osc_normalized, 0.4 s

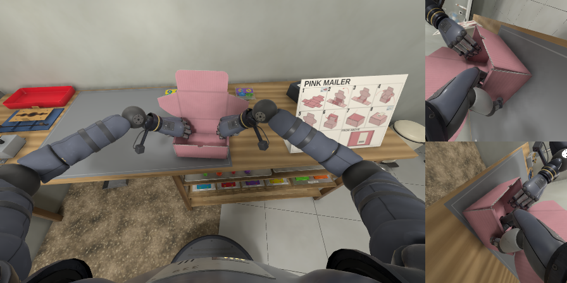R 556 -80 66, 46 -5 -89, -10 99 -10, 3, tips 15 40 124, 21 60 124, 4 57 124, -13 54 120, -28 57 110. L 577 130 44, 47 -5 -88, 9 100 0, 24, tips 16 -34 122, 21 -73 125, 4 -71 124, -12 -70 122, -28 -72 109. Base. Head -2 52. Camera 125 -2 579, 61 -2 -79, -3 -100 0

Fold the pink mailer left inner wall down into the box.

[0.000, 0.000, 0.000, 0.000, 0.000, 0.000, 1.00, 0.000, 0.000, 0.000, 0.000, 0.000, 0.000, 0.000, 0.000, 0.000, 0.000, 0.000, 0.000, 0.000, 0.000, 0.000, -0.001, -0.003, 0.007, 0.000, 0.000, 0.000, 0.88, 0.007, -0.043, -0.012, 0.001, 0.032, 0.000, 0.000, 0.024, -0.001, 0.000, 0.016, 0.000, 0.000, 0.010, 0.000, 0.000, 0.000, 0.000, 0.000, 0.000]
